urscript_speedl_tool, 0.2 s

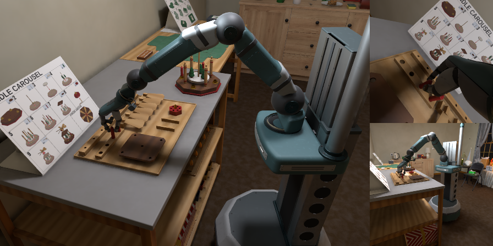R -287 662 942, -2 100 0, -100 -2 3, 3, tips 15 32 125, 16 58 126, 6 43 74. Base. Camera 1486, 0 56 83, 100 1 0

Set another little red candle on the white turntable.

speedl(in_tool([0.000, 0.000, 0.000, 0.00, 0.00, 0.00]), a=5)
rq_move(255)
set_thumb([0.002, 0.045, -0.011])
set_index([0.008, -0.044, -0.011])
set_middle([0.000, 0.000, -0.016])
set_base([0.000, 0.000, 0.00])
